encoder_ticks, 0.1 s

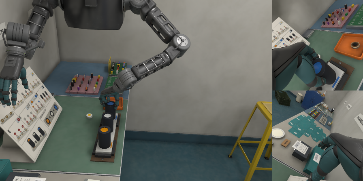R joints 45 12 -24 85 14 -88 22, 679 -162 1163, 0 0 -100, 100 0 0, 96, tips 15 -12 123, 21 106 124, 4 106 125, -13 107 122. L joints 37 49 -70 103 89 -63 -76, 356 129 927, 0 0 -100, 43 90 0, 48, tips 16 -14 124, 24 -77 125, 6 -76 125, -10 -42 56. Torso joints 528. Base. Camera 1442 264 1626, -88 0 -48, -3 100 5
2563,2184,1773,3013,2210,1050,2302,96,15,-12,123,21,106,124,4,106,125,-13,107,122,2469,2600,1253,3223,3061,1328,1188,48,16,-14,124,24,-77,125,6,-76,125,-10,-42,56,528,0,0,2048

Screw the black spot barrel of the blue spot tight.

2563,2183,1773,3013,2210,1051,2303,96,15,-12,123,21,106,124,4,106,125,-13,107,122,2531,2525,1214,3144,3093,1157,966,33,18,-46,116,22,-59,121,6,-60,120,-10,-42,57,529,0,0,2048
